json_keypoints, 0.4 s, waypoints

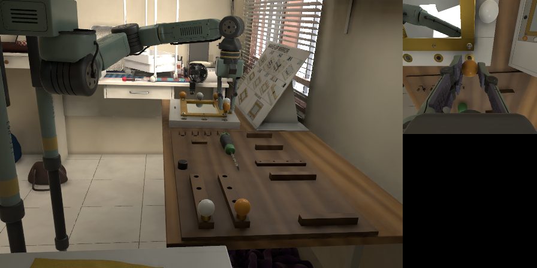R 660 231 86, 0 0 -100, 100 0 0, 27. Base. Camera 492 -881 366, 7 94 -33, 100 -6 5
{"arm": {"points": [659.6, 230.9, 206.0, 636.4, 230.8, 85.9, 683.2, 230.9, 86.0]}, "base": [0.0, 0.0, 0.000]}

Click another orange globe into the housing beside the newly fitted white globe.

{"arm": {"points": [659.7, 231.2, 188.5, 649.8, 231.0, 68.5, 669.8, 231.1, 68.6]}, "base": [0.2, -0.1, -0.001]}
